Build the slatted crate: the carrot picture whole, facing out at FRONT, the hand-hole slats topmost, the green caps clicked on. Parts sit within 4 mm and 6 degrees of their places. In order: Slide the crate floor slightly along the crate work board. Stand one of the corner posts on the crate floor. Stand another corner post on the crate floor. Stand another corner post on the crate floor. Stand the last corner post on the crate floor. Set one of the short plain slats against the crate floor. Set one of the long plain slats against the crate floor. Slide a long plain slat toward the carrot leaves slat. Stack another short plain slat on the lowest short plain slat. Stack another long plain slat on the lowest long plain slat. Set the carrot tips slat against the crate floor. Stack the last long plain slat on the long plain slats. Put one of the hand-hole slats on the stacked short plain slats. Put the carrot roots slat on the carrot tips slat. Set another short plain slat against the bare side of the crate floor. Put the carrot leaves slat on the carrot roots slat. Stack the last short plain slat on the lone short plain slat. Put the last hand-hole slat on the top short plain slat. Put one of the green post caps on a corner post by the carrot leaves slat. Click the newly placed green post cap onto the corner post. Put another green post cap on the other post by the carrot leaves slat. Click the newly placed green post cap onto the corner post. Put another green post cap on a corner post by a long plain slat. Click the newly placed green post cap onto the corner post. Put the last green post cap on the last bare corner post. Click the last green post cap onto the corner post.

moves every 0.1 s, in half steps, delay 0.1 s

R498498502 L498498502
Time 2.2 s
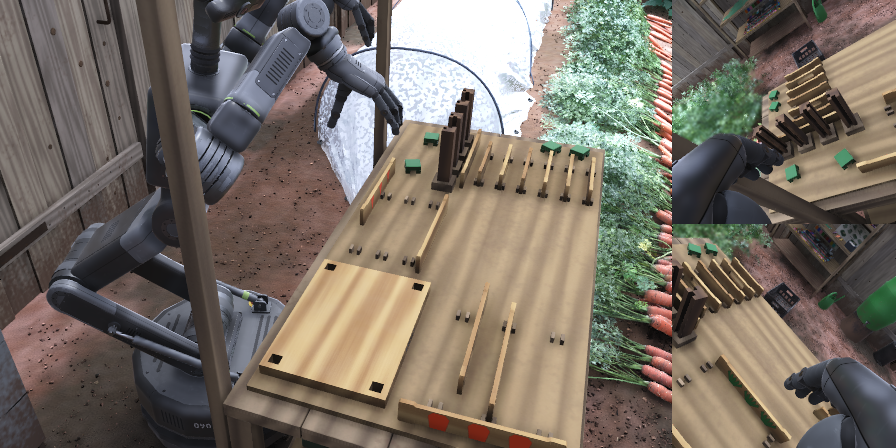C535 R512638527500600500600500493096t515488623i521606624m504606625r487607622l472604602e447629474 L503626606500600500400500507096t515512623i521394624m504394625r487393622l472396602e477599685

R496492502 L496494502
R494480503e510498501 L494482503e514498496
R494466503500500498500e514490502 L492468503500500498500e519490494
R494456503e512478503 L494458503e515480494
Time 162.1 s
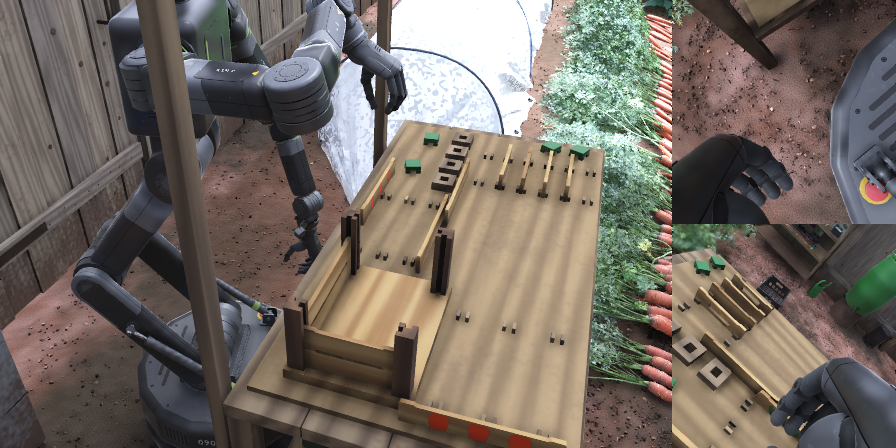C535 R523646561500600499598500479017t515531624i521563626m504563625r488563621l472565609e484608489 L466816647436576512425435515042t515482625i521425625m504425625r488424622l473422609e457691664

R500608500e500560496
R498606500e498558498
R498594500e498552500
R500576500e498540502
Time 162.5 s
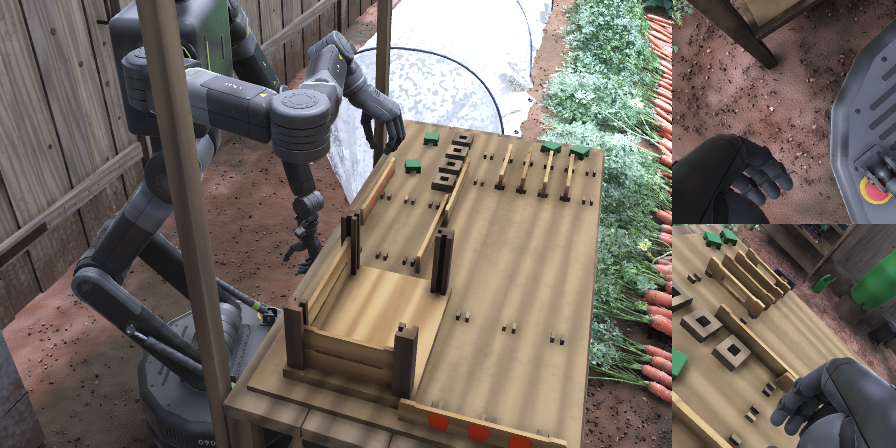C535 R523669561500600499598500479017t515531624i521563626m504563625r488563621l472565609e484621488 L466816647436576512425435515042t515482625i521425625m504425625r488424622l473422609e457691664

R500556500
R500532500
R498516500
hold
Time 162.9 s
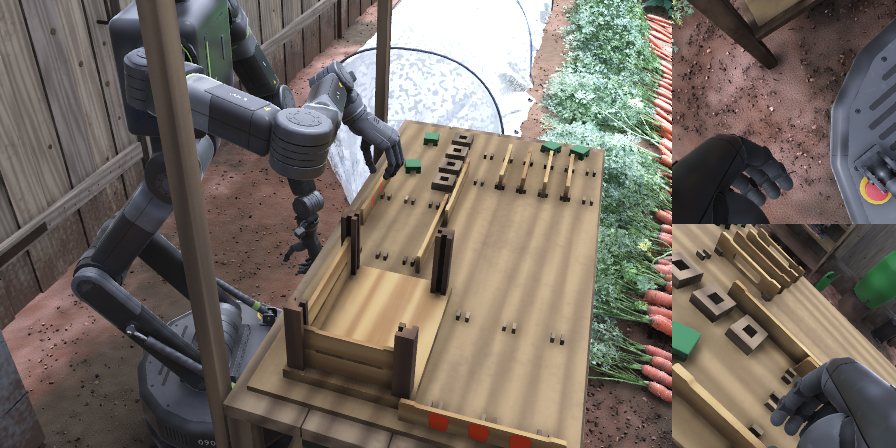C535 R523682561500600500598500479017t515531624i521563626m504563625r488563621l472565609e484628488 L466816647436576512425435515042t515482625i521425625m504425625r488424622l473422609e457691664

hold
hold
R500508498
R500520498
R498532498
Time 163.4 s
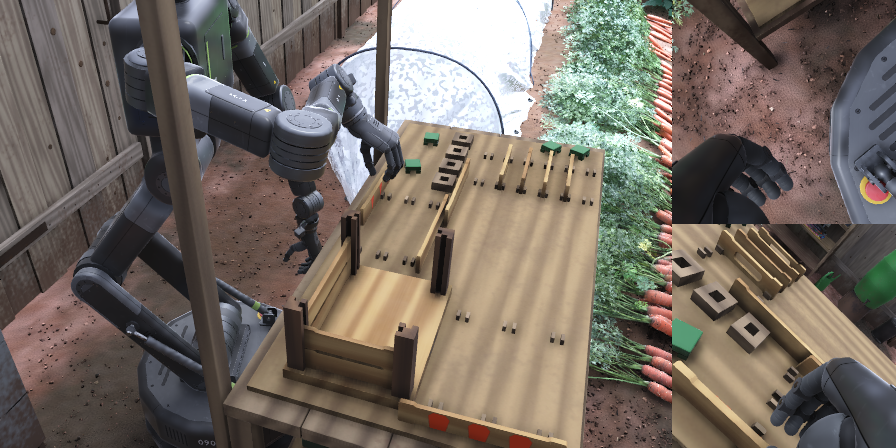C535 R523684561500600500598500479017t515531624i521563626m504563625r488563621l472565609e484628488 L466816647436576512425435515042t515482625i521425625m504425625r488424622l473422609e457691664

R498536500t500502500i500498500m500498500r500499501l500498500
R498532500t500503499i500497499m500499499
R498522500t500501500i500498500m500498500r500499500
R500512500t500503500i500498500
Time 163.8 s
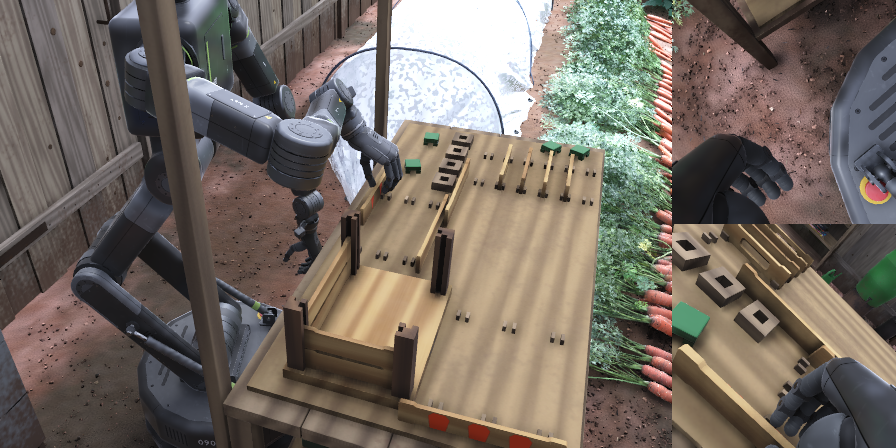C535 R523691561500600500598500479014t515532624i521561625m504562625r488562622l472564609e483633489 L466816647436576512425435515042t515482625i521425625m504425625r488424622l473422609e457691664

Rt501507498i500496499m501498500
Rt500500501i500501500m501500500
Rt500500501i500498500m500497500r500498500l500498500
Rt499496501i500501500m500496500r500496500l500496500
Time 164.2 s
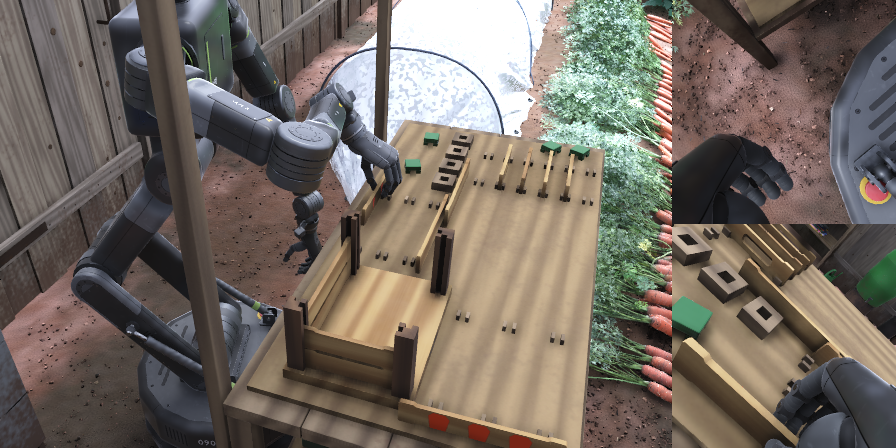C535 R523693561500600500598500479008t516536623i521559625m504560625r488561621l472563609e483634489 L466816647436576512425435515042t515482625i521425625m504425625r488424622l473422609e457691664

Rt500498500i500501500m500495500r500496500l500496500
Rm500495500r500496500l500496500
Rm500495500r500496500l500496500
Rm500495500r500496500l500496500
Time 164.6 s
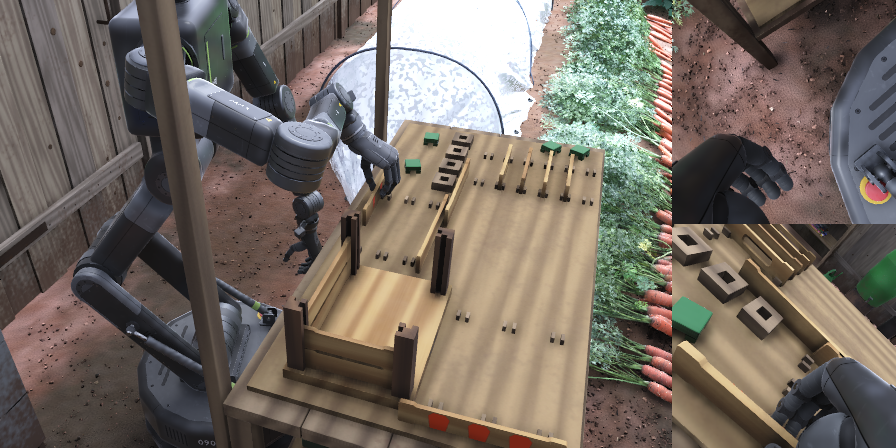C535 R523693561500600500598500479010t515533624i521560625m504555625r488557621l472559609e483634489 L466816647436576512425435515042t515482625i521425625m504425625r488424622l473422609e457691664

Rt500506499i500498500m500500499r500496500l500497500
Rt501512497i500495499m500500499
Rt501516495i500493498m500498498
Rt501511496m500495497
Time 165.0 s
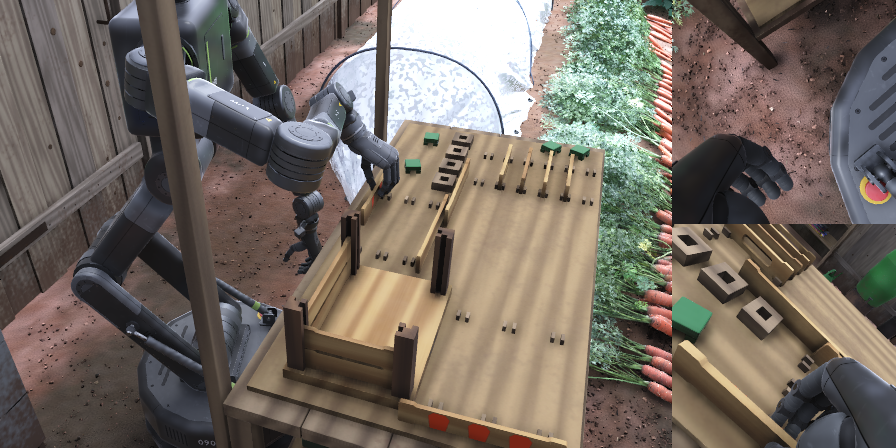C535 R523693561500600500598500479006t515536624i521558625m504554625r488553621l472555609e483634489 L466816647436576512425435515042t515482625i521425625m504425625r488424622l473422609e457691664

Ri499493498m500493497r500499500l500498500
Rt500509497
hold
R498496500t500510497
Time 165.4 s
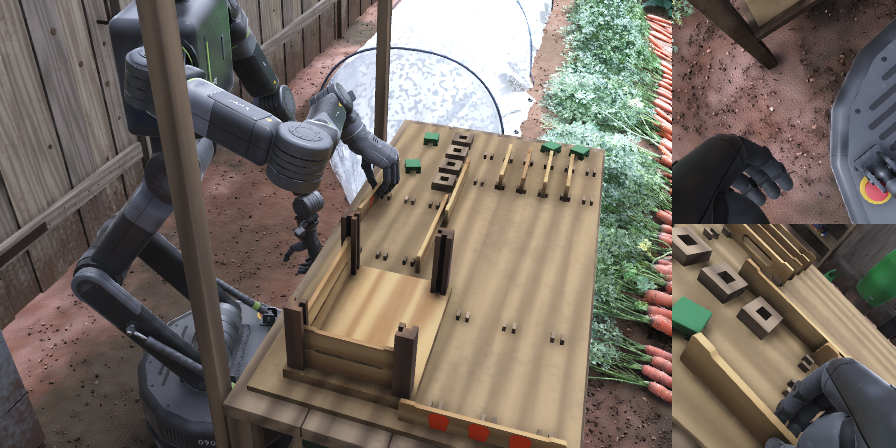C535 R523693561500600500598500479003t516537623i521557625m503553625r488552622l472553609e483634489 L466816647436576512425435515042t515482625i521425625m504425625r488424622l473422609e457691664

R498480500
R500462498e501478494
R500448496e501468490
R501440488e499464488
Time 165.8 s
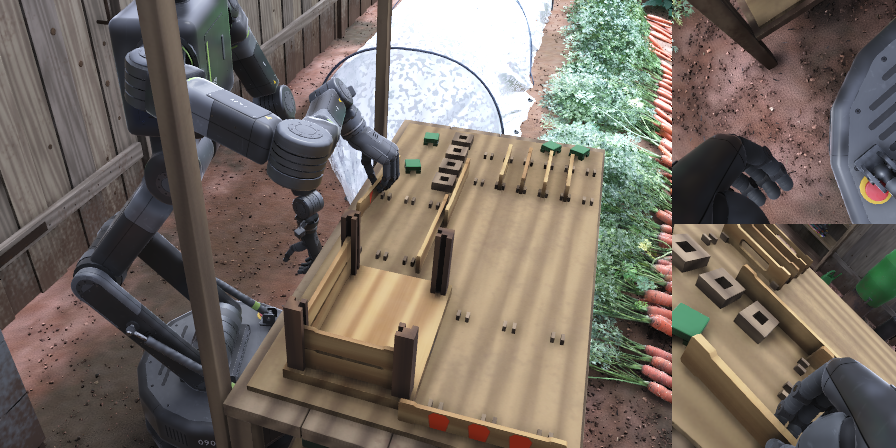C535 R523689561500600500598500479003t515537624i520557625m503553625r488551621l472553609e483632488 L466816647436576512425435515042t515482625i521425625m504425625r488424622l473422609e457691664

R502448466e485468470
R505460439e464474446
R508466411500498498500e441474426
R510466390500496498500e422476414
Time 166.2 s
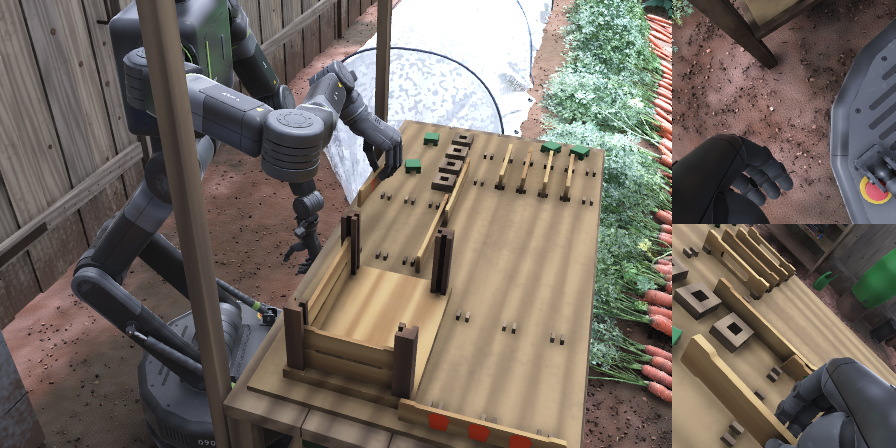C535 R524678553500600500598500479003t515537624i520557625m503553625r488551621l472553609e479625482 L466816647436576512425435515042t515482625i521425625m504425625r488424622l473422609e457691664

R509466380500496498500e410474415
R510464376500498496500
R511464378498498496500t499511497i500493498r500499500
R511464380498498498500
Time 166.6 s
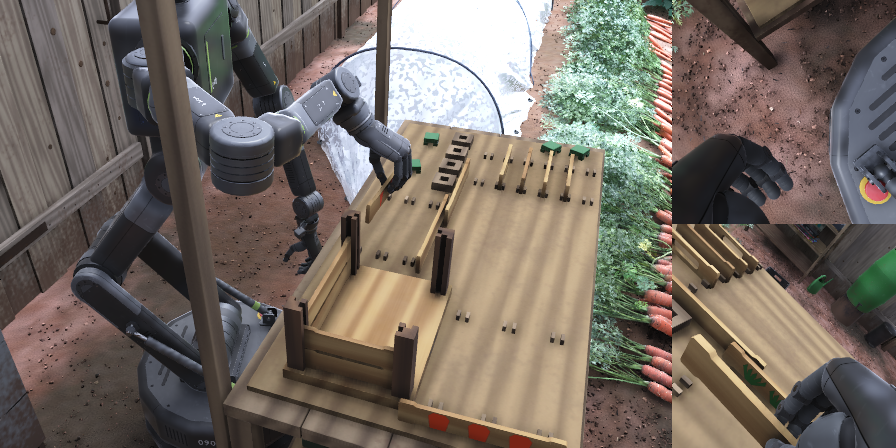C535 R526671528502600499598497481003t515537624i520557625m503553625r488551621l472553609e461620464 L466816647436576512425435515042t515482625i521425625m504425625r488424622l473422609e457691664

R513462380498498498500
R513464382498498498500
R513464380498498496500
R511466380500498496500
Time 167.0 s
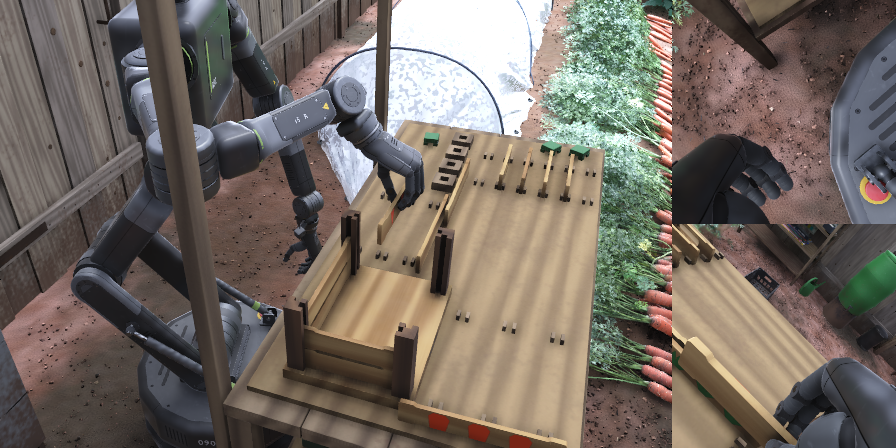C535 R529663501504600498598496483003t515537624i521557625m503553625r488551622l472553609e442618455 L466816647436576512425435515042t515482625i521425625m504425625r488424622l473422609e457691664

R511464378500498496500e446488486
R513464380498496496500
R513462382
R511466386498498498500
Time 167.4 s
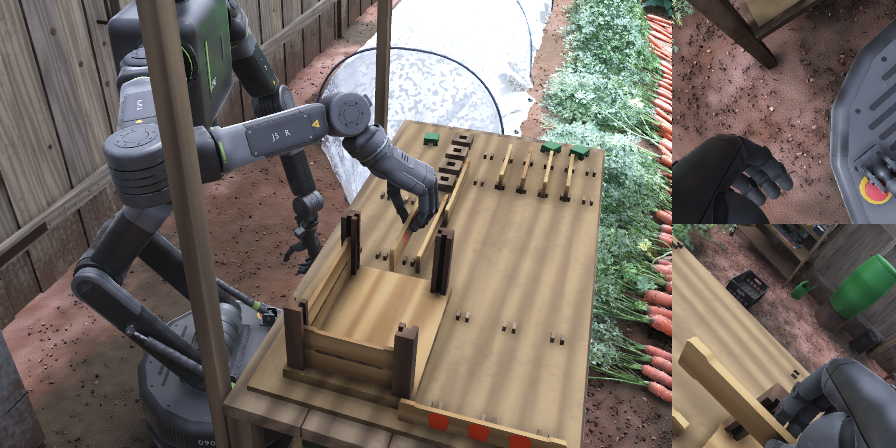C535 R531656474507600498599493485003t515537624i521557625m503553625r488551622l472553609e430616452 L466816647436576512425435515042t515482625i521425625m504425625r488424622l473422609e457691664

R511468398498498498500
R509474415498498498500
R507490439498498498500
R504506461
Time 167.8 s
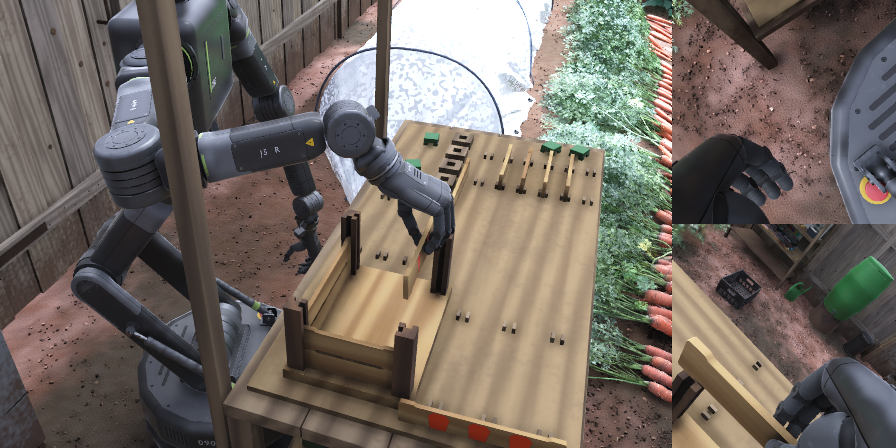C535 R533650452508600497599492487003t515537624i521557625m503553625r488551622l472553609e428615452 L466816647436576512425435515042t515482625i521425625m504425625r488424622l473422609e457691664

R502520482
R502526496
R500518502
hold
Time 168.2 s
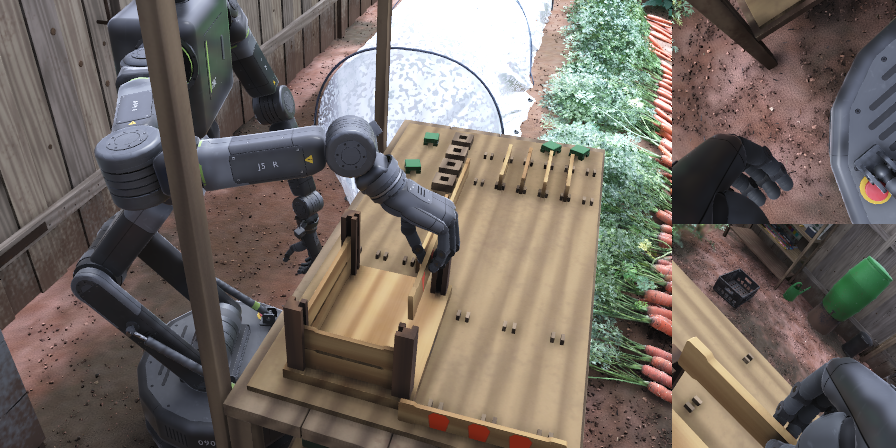C535 R534654446508600497599491487003t515537624i521557625m503553625r488551622l472553609e428616452 L466816647436576512425435515042t515482625i521425625m504425625r488424622l473422609e457691664

hold
hold
R500498502
hold
R500498504
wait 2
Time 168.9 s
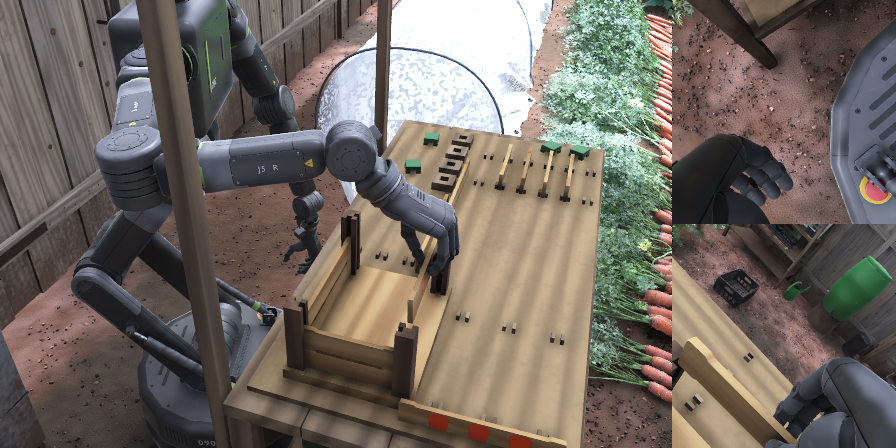C535 R534655446508600497599491487003t515537624i521557625m503553625r488551622l472553609e428616452 L466816647436576512425435515042t515482625i521425625m504425625r488424622l473422609e457691664

hold
R502496504505502506500
R504496504509502509500
R504496504507502507500
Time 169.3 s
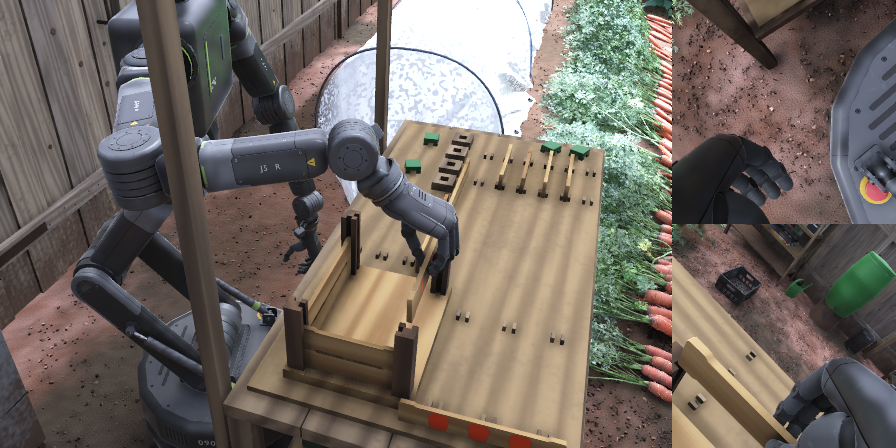C535 R534654446506600499599494486003t515537624i521557625m503553625r488551622l472553609e429616452 L466816647436576512425435515042t515482625i521425625m504425625r488424622l473422609e457691664

hold
hold
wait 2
R500500502
R500504502
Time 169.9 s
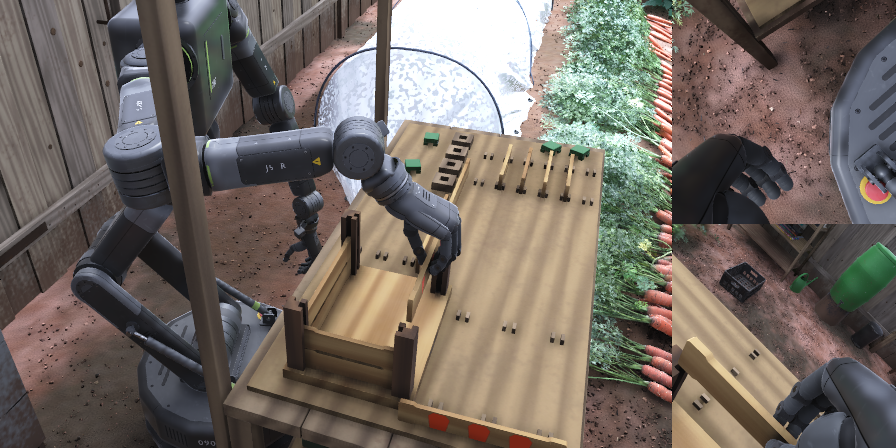C535 R534654447503600501599497485003t515537624i521557625m503553625r488551622l472553609e431616452 L466816647436576512425435515042t515482625i521425625m504425625r488424622l473422609e457691664

R500508502
R498512502
R500512502
R500510502
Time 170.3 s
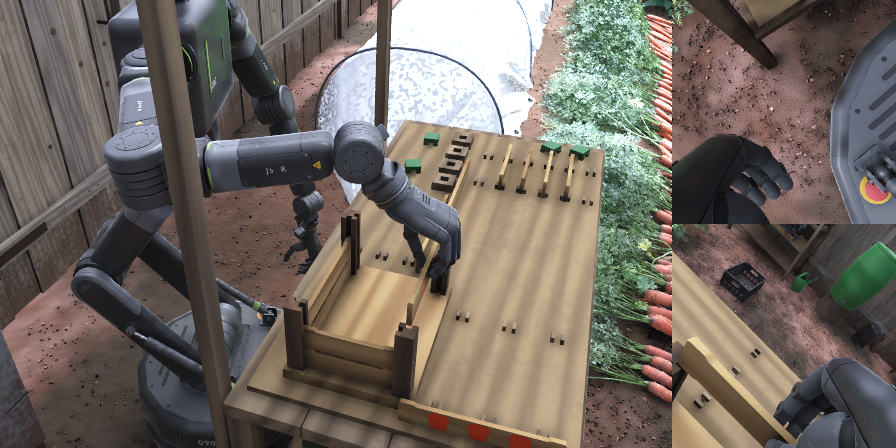C535 R534656447503600501599497485003t515537624i521557625m503553625r488551622l472553609e431617452 L466816647436576512425435515042t515482625i521425625m504425625r488424622l473422609e457691664

R500506502
hold
hold
hold
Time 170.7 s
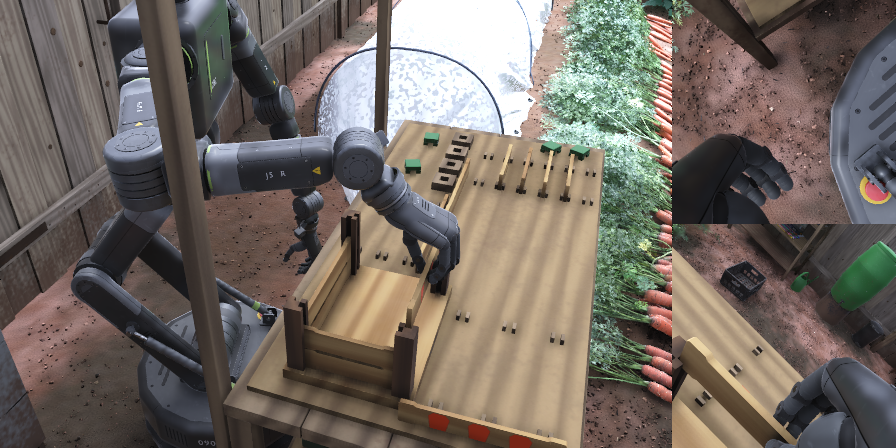C535 R534658446503600501599497485003t515537624i521557625m503553625r488551622l472553609e431617452 L466816647436576512425435515042t515482625i521425625m504425625r488424622l473422609e457691664

R500512502
R500532502
R500550502
R500560502
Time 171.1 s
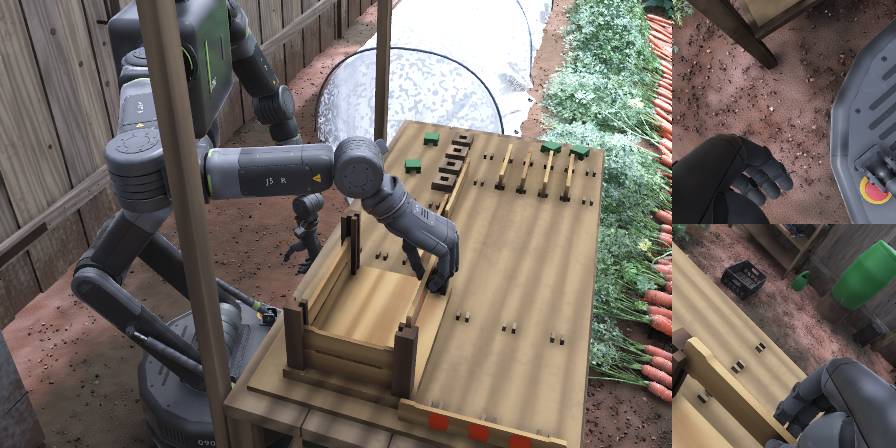C535 R534663446503600501599497485003t515537624i521557625m503553625r488551622l472553609e431618452 L466816647436576512425435515042t515482625i521425625m504425625r488424622l473422609e457691664

R500566502e502506500
R500568502
R500566502
R498562502
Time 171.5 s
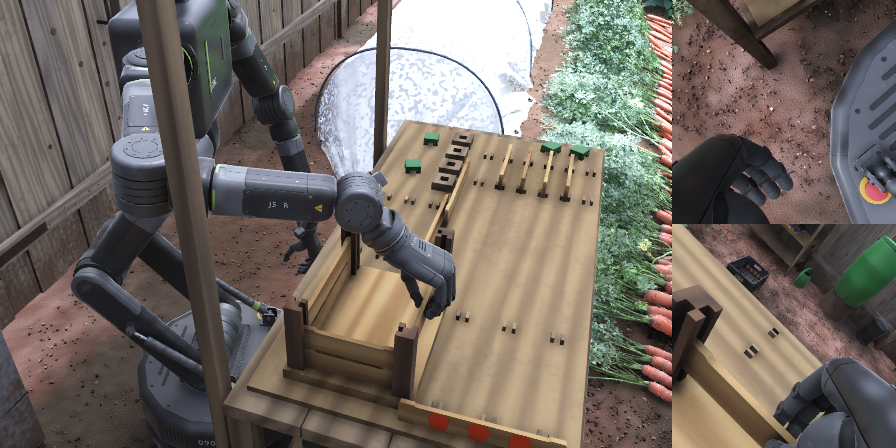C535 R534678446503600501599497485003t515537624i521557625m503553625r488551622l472553609e431620452 L466816647436576512425435515042t515482625i521425625m504425625r488424622l473422609e457691664

R500546502
R500530502t499509497i500495498m501496499
R500514502t500503499i500498499m500499499
Rt500499500i500501500m500501500r500501500
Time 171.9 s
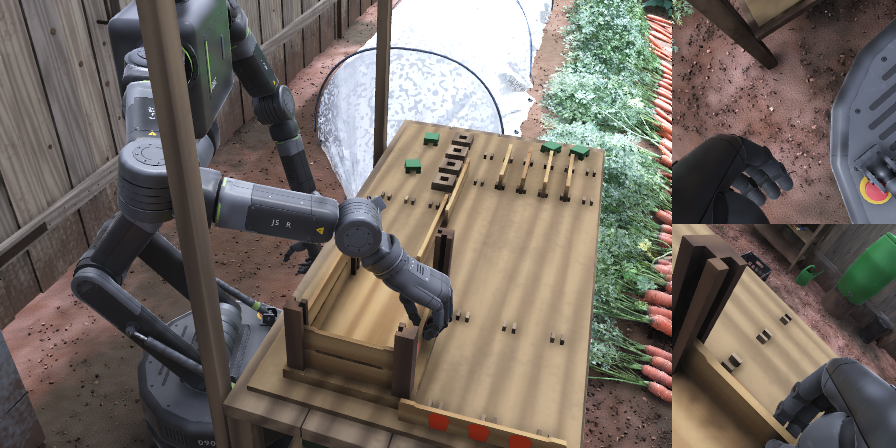C535 R534688446503600501599497485004t515536624i521557625m504553625r488551622l472553609e432622453 L466816647436576512425435515042t515482625i521425625m504425625r488424622l473422609e457691664

Rt500499500i500502500r500502500l500502500
Rt500498500i500502500m500502500r500503500l500503500
Rt500498500i500502500m500503500r500503500l500504500
Rt500496500i500504500m500504500r500504500l500504500
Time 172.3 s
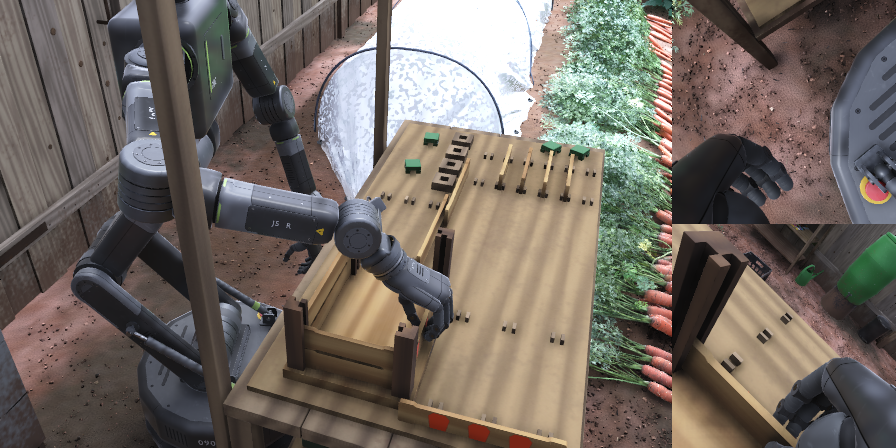C535 R534688446503600501599497485008t515534624i521559625m503555625r488553622l472555609e433622453 L466816647436576512425435515042t515482625i521425625m504425625r488424622l473422609e457691664

Rt500497500i500502500m500506500r500506500l500506500
Rt500499500i500502500r500508500l500507500
R500498502l500506500
hold
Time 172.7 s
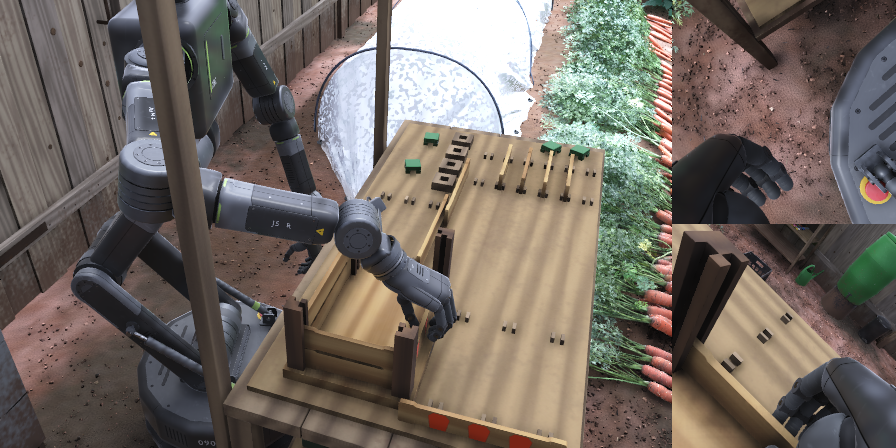C535 R534688446503600501599497485015t515531624i521562625m503561625r488561622l472562609e433622453 L466816647436576512425435515042t515482625i521425625m504425625r488424622l473422609e457691664

hold
R500482502
R500460502
R498434502
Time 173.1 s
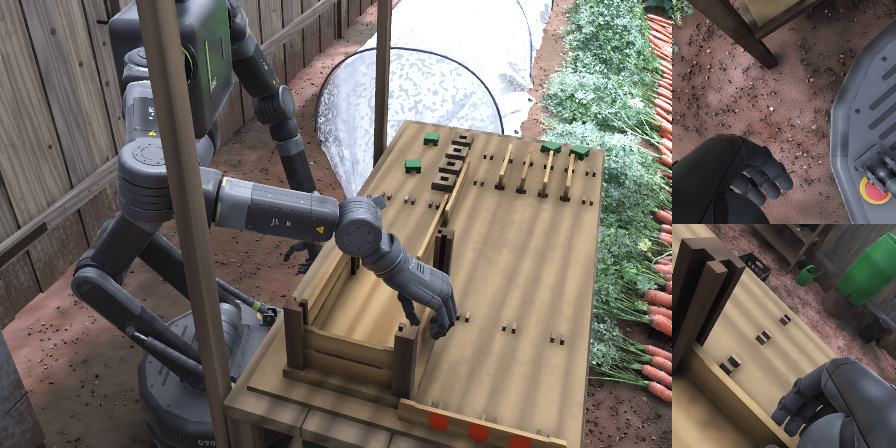C535 R534686446503600501599497485015t515532624i521562625m503562625r488563622l472564609e432622453 L466816647436576512425435515042t515482625i521425625m504425625r488424622l473422609e457691664

R500414502
R500398504
R501392510
R507398525e508474499
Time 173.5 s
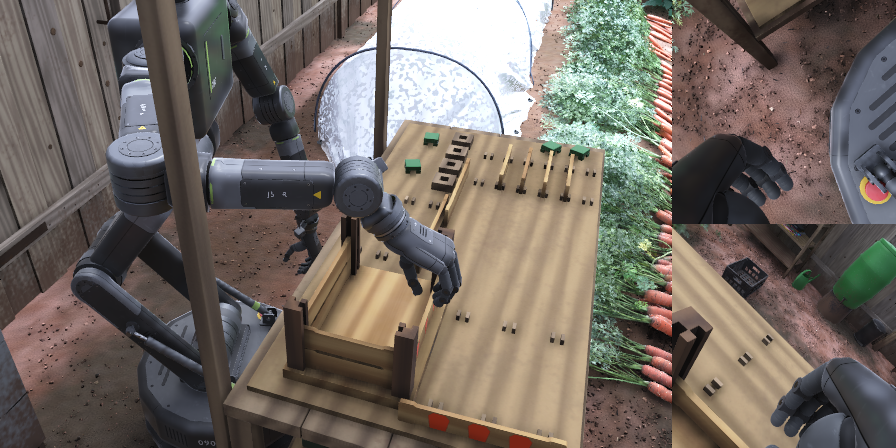C535 R534667447504600501599496485015t515532624i521562625m503562625r488563622l472565609e431619452 L466816647436576512425435515042t515482625i521425625m504425625r488424622l473422609e457691664

R513416545t500499500m501501500l501501500
R522444572
R527474594500502502500
R530504605
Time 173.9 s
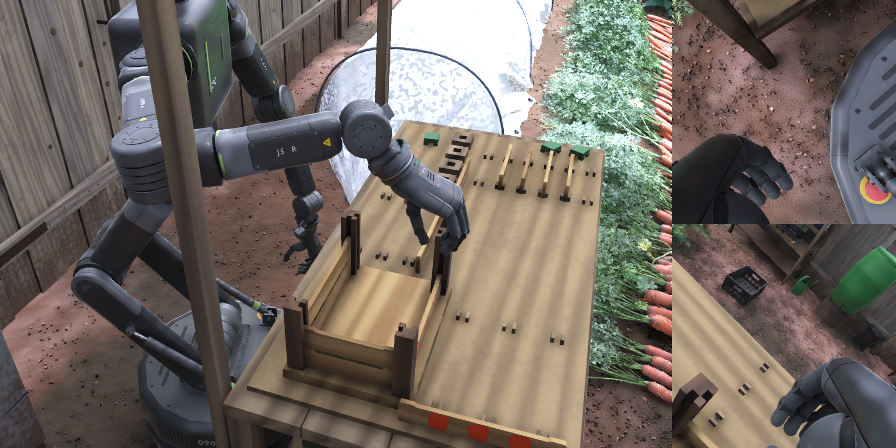C535 R537652458503600501599497485016t515531624i521562625m504563625r488563622l473565609e434615453 L466816647436576512425435515042t515482625i521425625m504425625r488424622l473422609e457691664

R533522615
R533532617500502502500
R533532617e563500525
R533534617500502500500e568498531
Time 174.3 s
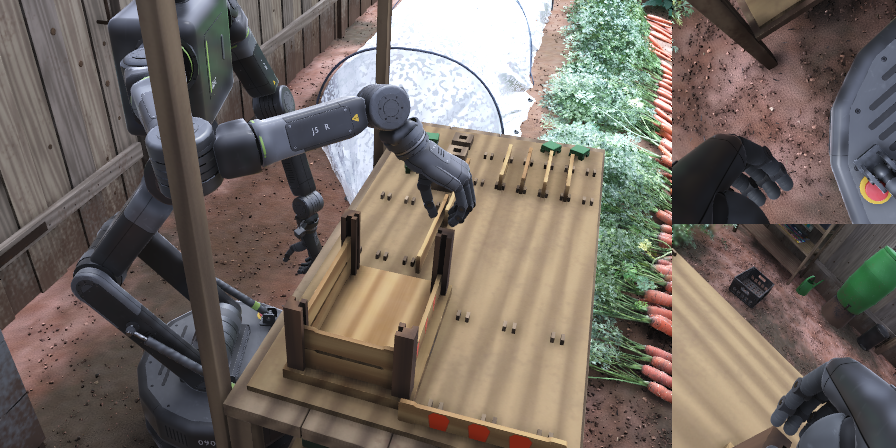C535 R545657483502600501599498483016t515531624i521562625m504563625r488563622l473565609e445615456 L466816647436576512425435515042t515482625i521425625m504425625r488424622l473422609e457691664

R531532617498502500500
R531532617
R533532619500502500500
R533532617e577508560
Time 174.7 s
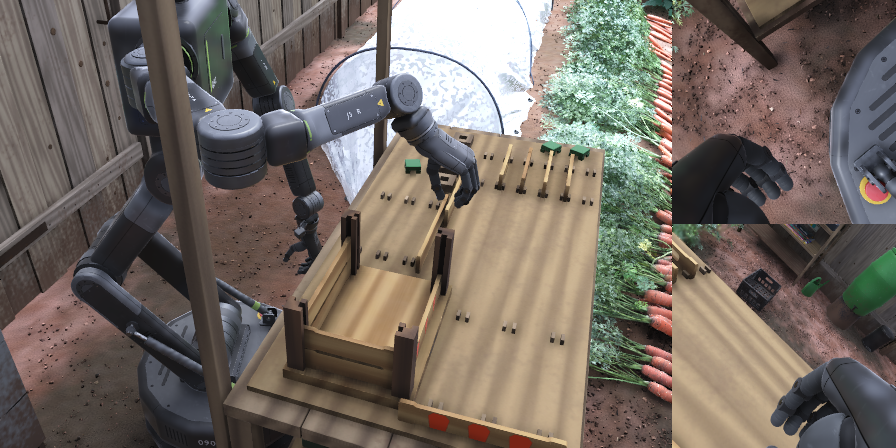C535 R552664508502600500598498482016t515531624i521562625m504563625r488563622l473565609e461616464 L466816647436576512425435515042t515482625i521425625m504425625r488424622l473422609e457691663

R531532617500502502500e578508570
R531530615e575512576
R531532615e567516579
R529532614500502500500e562516586
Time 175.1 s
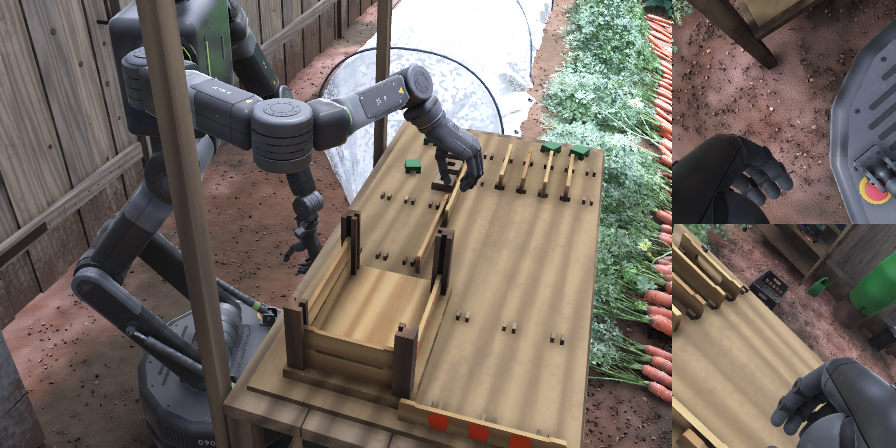C535 R559672534500600500598500481016t515531624i521562625m504563625r488563622l473565609e478618479 L466816647436576512425435515042t515482625i521425625m504425625r488424622l473422609e457691664

R528530608e556516590
R525526594500502500500
R518524570
R509524541
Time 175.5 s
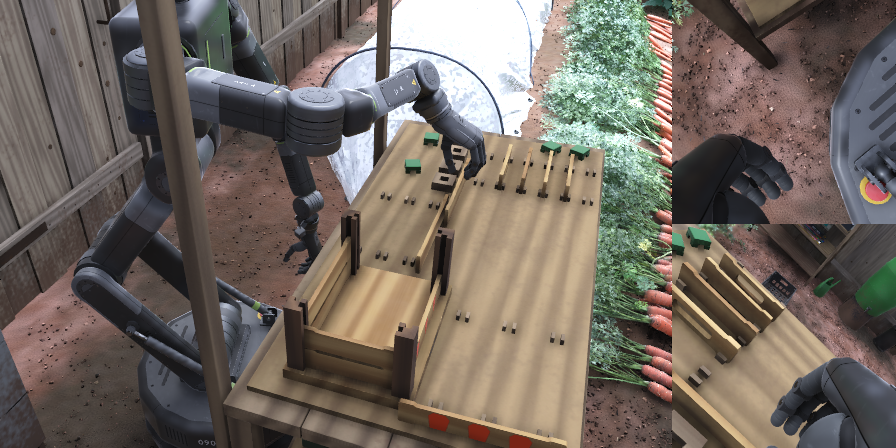C535 R566678555500600500598500480016t515531624i521562625m504563625r488563622l473565609e490622497 L466816647436576512425435515042t515482625i521425625m504425625r488424622l473422609e457691664

R504524518
R500514504
R498502498
hold
